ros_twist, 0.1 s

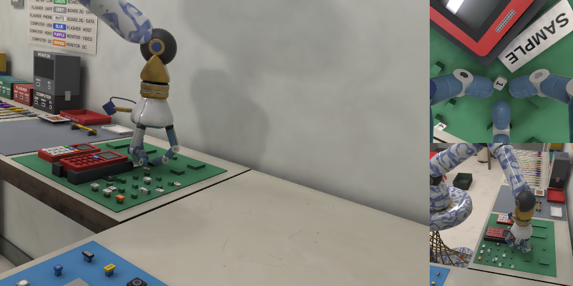R 509 -213 867, -1 0 -100, 100 10 -1, 18, tips 0 -17 133, 15 9 133, -14 8 132. Base. Camera -83 -678 1122, 86 45 -24, 49 -86 13

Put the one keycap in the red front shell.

twist: {linear: {x: 0.001, y: 0.000, z: -0.022}, angular: {x: 0.00, y: 0.00, z: 0.00}}
gripper: {position: 0.018}
thumb: {thumb_x: 0.000, thumb_y: 0.000, thumb_z: 0.000}
index: {index_x: 0.000, index_y: 0.000, index_z: 0.000}
middle: {middle_x: 0.000, middle_y: 0.000, middle_z: 0.000}
cmd_vel: {linear: {x: 0.000, y: 0.000}, angular: {z: 0.00}}
